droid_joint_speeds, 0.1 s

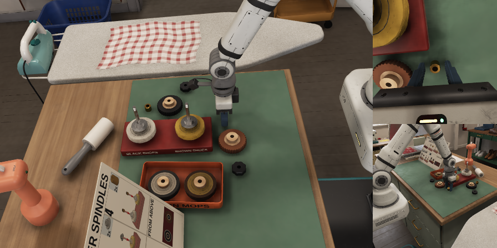R joints 3 38 115 0 27 -3, 536 -26 26, 0 0 -100, 1 -100 0, 42. Torso joints 600. Base. Camera 542 739 903, 10 -64 -76, -99 -3 -10

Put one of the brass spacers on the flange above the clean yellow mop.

[0.00, 0.01, -0.01, 0.00, 0.00, 0.00, 0.98, 0.000, 0.000, 0.000, 0.00]
